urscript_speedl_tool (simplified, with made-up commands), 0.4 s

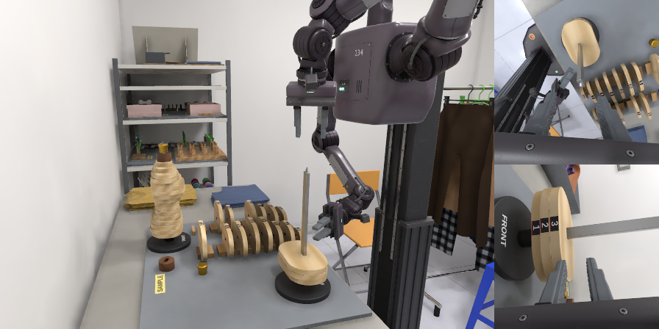R 214 439 949, -69 11 -72, -12 -99 -3, 24. L 156 112 816, 6 97 23, -96 0 28, 49. Base. Camera 580, 0 23 97, 100 0 0

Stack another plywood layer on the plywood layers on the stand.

right: speedl(in_tool([-0.143, 0.085, -0.028, 0.62, 0.00, 0.35]), a=5)
right: rq_move(193)
left: speedl(in_tool([0.000, 0.003, 0.000, 0.00, 0.00, 0.00]), a=5)
left: rq_move(141)
set_base([0.000, 0.000, 0.000])
